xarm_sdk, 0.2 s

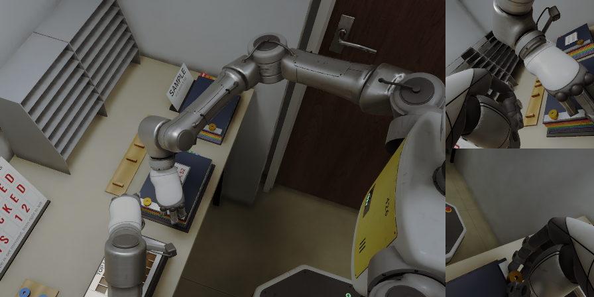R 557 -11 66, 0 -2 -100, -54 84 -2, 11, tips 16 37 134, 27 64 135, 7 64 135, -11 44 63. L 618 90 161, 13 -23 -96, -49 83 -27, 0, tips 25 -69 94, 24 -58 110, 6 -43 69, -11 -41 63. Base. Camera 346 483 1128, 12 -56 -82, -95 -31 8
right.set_servo_cartesian([557.0, -10.6, 66.3, -178.9, -0.4, -147.4])
right.set_gripper_position(92)
right.move_thumb(16.3, 36.6, 133.5)
right.move_index(26.7, 64.1, 135.2)
right.move_middle(6.8, 63.8, 134.6)
right.move_ring(-10.6, 44.2, 63.2)
left.set_servo_cartesian([618.0, 89.6, 160.7, -164.4, -0.2, -149.7])
left.set_gripper_position(0)
left.move_thumb(25.3, -68.8, 94.1)
left.move_index(23.9, -58.1, 110.4)
left.move_middle(5.8, -43.3, 69.4)
left.move_ring(-10.9, -41.1, 63.0)
base.move(0.0, 0.0, 0.0)

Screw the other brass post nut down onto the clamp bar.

right.set_servo_cartesian([556.3, -11.4, 65.5, -179.1, 0.0, -175.9])
right.set_gripper_position(0)
right.move_thumb(18.3, 56.6, 126.5)
right.move_index(23.7, 54.1, 131.2)
right.move_middle(6.4, 54.5, 130.2)
right.move_ring(-10.5, 44.6, 61.2)
left.set_servo_cartesian([617.7, 89.7, 160.8, -164.5, -0.2, -149.7])
left.move_thumb(24.3, -65.8, 104.1)
left.move_index(23.0, -50.1, 75.4)
left.move_middle(5.9, -43.1, 69.3)
base.move(-0.1, -0.1, 0.0)
